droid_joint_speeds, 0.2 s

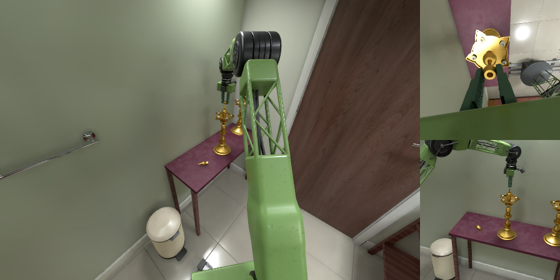R joints 4 39 68 0 72 37, 983 -69 1115, 0 0 -100, -66 -75 0, 25. Torso joints 566. Base. Head -9 35. Camera 27 182 1504, 81 -12 -58, -15 -99 0

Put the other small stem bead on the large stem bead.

[-0.01, 0.01, 0.03, -0.01, -0.03, 0.00, 1.00, 0.000, 0.000, 0.000, 0.00, 0.00, 0.00]
